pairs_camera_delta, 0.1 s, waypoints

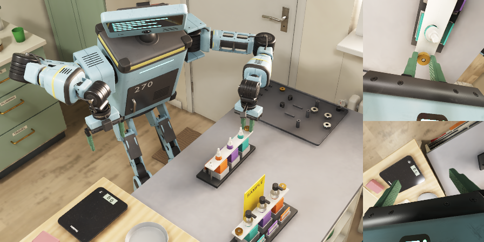R -270 71 1585, 6 78 63, 83 -39 40, 110. L 290 29 1909, 5 78 63, -81 -34 48, 26. Base. Camera 1362, -6 -77 -63

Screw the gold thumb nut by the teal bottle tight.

R: position x=+0 y=+0 z=+0 rotation rx=+0.1 ry=+0.0 rz=+0.0 | L: position x=+1 y=+0 z=+0 rotation rx=+0.6 ry=+12.6 rz=+10.1 grip=-26 | base forward=+0 left=+0 turn_left=+0.0
